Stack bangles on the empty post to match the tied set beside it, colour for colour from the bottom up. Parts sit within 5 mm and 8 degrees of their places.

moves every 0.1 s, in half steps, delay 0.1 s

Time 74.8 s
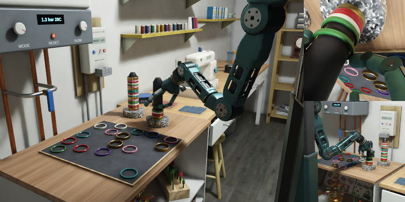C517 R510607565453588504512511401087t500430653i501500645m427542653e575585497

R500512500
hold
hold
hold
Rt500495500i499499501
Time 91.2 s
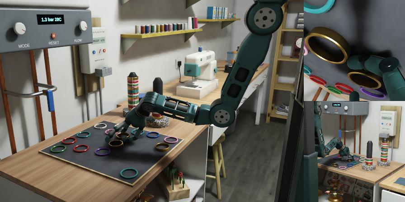C517 R471628518452587502511509401095t500419652i498499645m427542653e565584483

Rt500513500
Rt500513499i499499499
Rt500515499i498499498
Rt500519499i496498497
Rt500521501i495497495
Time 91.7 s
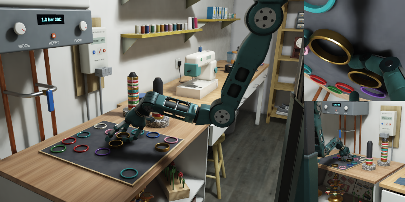C517 R471628518451587503511509401087t500429651i500500645m427542653e565584483

Rt500520503i493496494
Rt500515504i490494492
hold
hold
hold
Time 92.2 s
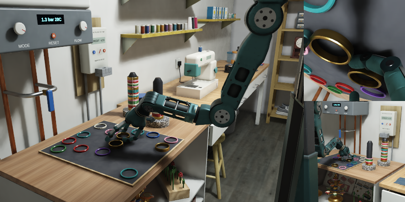C517 R471628518451587503511509401087t500429652i500500645m427542653e565584483

hold
hold
hold
R497500501
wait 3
R500496500
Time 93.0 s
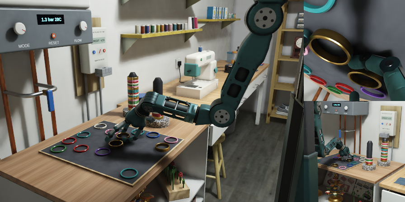C517 R471628518452587502511509401088t500429652i499500645m427542653e565584483

R500486500
R502468504
R507448509499500502500
R516426519498500503500
R530414532495500504500
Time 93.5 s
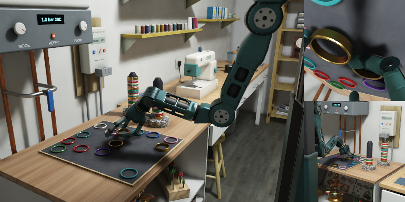C517 R472621519451587502511509401087t500429652i500500645m427542653e565584484

R540412545495500504500
R548414552495500504500
R551416554
R551416554499500502500
R551418554
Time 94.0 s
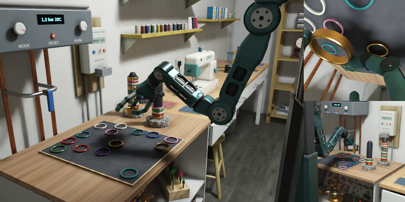C517 R483598530448585499511506401087t500429652i500500645m427542653e566584489

R551418554
R551418554
R550420556500502500500
R552424561
R556432566
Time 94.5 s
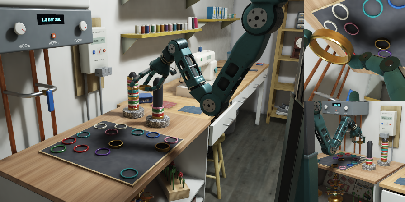C517 R497576545447585499510506401087t500429652i500500645m427542653e561579501

R561452574
R560474576
R546500560500498500500
R528518538
R513518517
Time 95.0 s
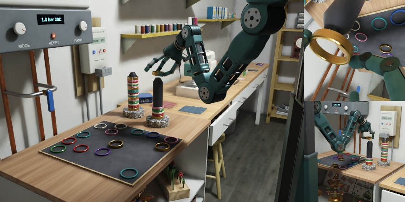C517 R512566563447585499511505401087t500429652i500500645m427542653e563574517

hold
hold
hold
R489506498504500498500
R481512496506500494500
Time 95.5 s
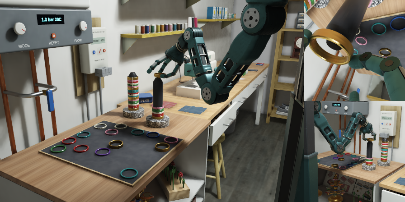C517 R513568566447585499511506401087t500429652i500500645m427542653e565574517

R483522494
R490528497
R497534498
R500542500
R502558501
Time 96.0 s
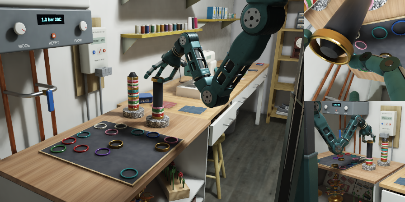C517 R510575565450586501511508401087t500429652i500500645m427542653e565577512

R500572500
R500582500
R500586500
R501582498
R501570498
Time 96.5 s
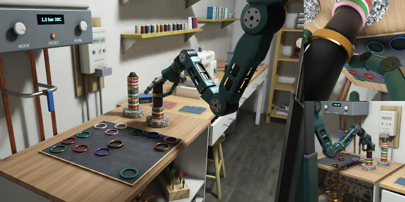C517 R510592565450586501511508401087t500429652i500500645m427542653e572582502

R500548500
R500530500
R500514500
hold
hold
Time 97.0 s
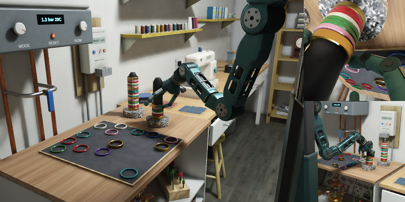C517 R510606565449586501511508401088t500429652i499500645m427542653e576584498

Rt500494500i498499499
Rt500495500i497498498
Rt500495500i496498497
Rt500495500
Rt500494500
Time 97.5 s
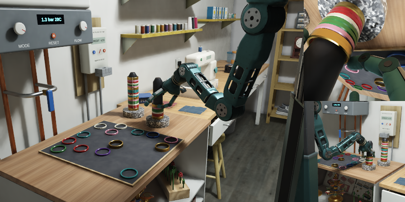C517 R510606565449586501511508401092t500423652i497499644m427542653e576585497

Rt500494499i499499499
Ri500500501
Ri502501502
Ri503502503
Ri504502502
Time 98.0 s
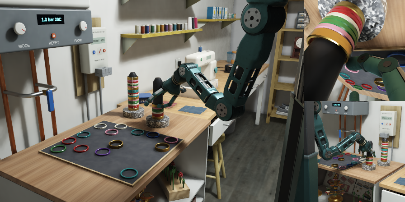C517 R510606565449586501511508401098t500416651i497498644m427542653e576585497

hold
Rt500501500
R503500499i499499499
R518496501
R534492497501502498500i498499498
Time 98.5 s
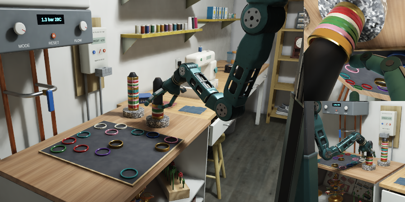C517 R510606565449586501511508401095t500417651i500500645m427542653e576585497

R543486479502504497500t500501501i498499499
R544484454502504497500
R531486425501506494500t500502501
R512490402502508492500
R497496393501506494500
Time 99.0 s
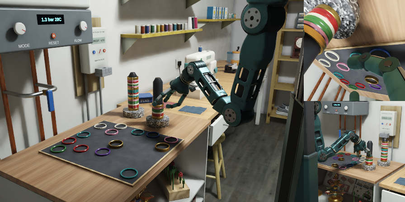C517 R520602553453588505507509401095t500418652i498499644m427542653e582587489

R488502392500506496500
R482504394499504497500
R480508394499502497500
R478510396498502499500
R476514397
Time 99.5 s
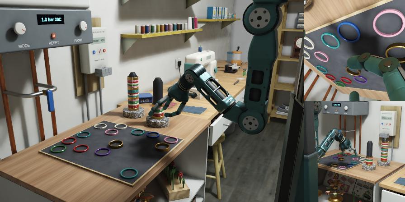C517 R517603527456589508503511401095t500419652i498499644m427542653e591588476

R474516396
R471518396
R470520398497496501500
R470522398498494499500
R471522396498494499500
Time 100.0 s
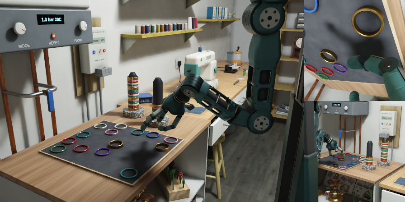C517 R509608497456589508503510401095t500419652i498499644m427542653e595588477

R470522398497494501500
R470522398497494501500
R472522399498492499500
R472522399498492499500
R469522400500494500500
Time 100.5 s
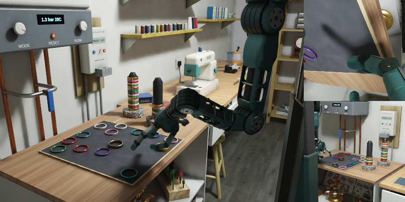C517 R502614469455589506508510401095t500419652i498499644m427542653e586588476

R467524403500496500500
R469524409498496499500
R472526430
R476528455
R485518479
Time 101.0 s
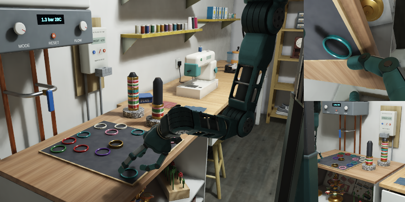C517 R494621447456589505511510401095t500419652i498499644m427542653e574586466

hold
hold
hold
R487502499
R474506496
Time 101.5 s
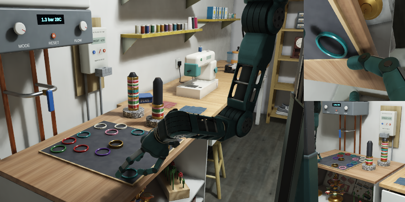C517 R492622445456589504511510401095t500419652i498499644m427542653e572585464

R465514496499498502500
R467524497
R479526497
R494524499
R500514500
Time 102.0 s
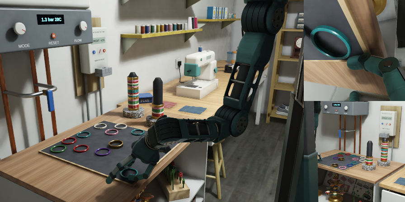C517 R485627444455589503512510401095t500419652i498499644m427542653e567584462

hold
hold
Rt500512500
hold
Rt500512500
Rt500515499
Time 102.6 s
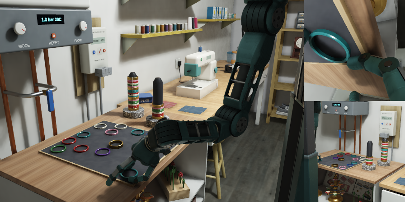C517 R485628444455589503512510401091t500424653i498499644m427542653e567584462

Rt500519499
Rt500522500i499499499
Rt500524502i497498498
Rt500519503i495497496
Rt500516504i493496495
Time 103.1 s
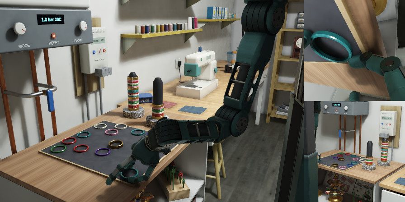C517 R485628444454589503512510401087t500430650i500500645m427542653e567584462

hold
hold
hold
R500498500
R499490502
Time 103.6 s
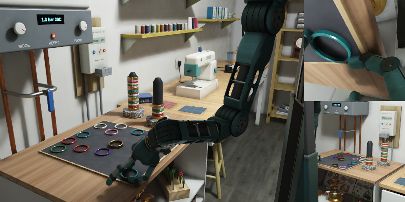C517 R485628444455589503512510401087t500429652i499500645m427542653e567584462

R499468506
R501448514499500502500
R504434540498500503500
R507428565500500504500
R511432586500500504500
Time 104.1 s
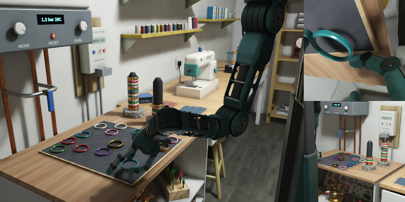C517 R485620446454589502512509401087t500429653i500500646m427542653e568584464

R513440594497500505500
R514446597
R516450598501500503500
R517452599
R520452598
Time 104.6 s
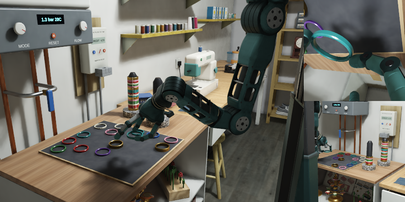C517 R488603470451587500512507401087t500429653i500500646m427542653e574586472

R522452599500498500500
R523452598
R526450597
R526450597
R528452596
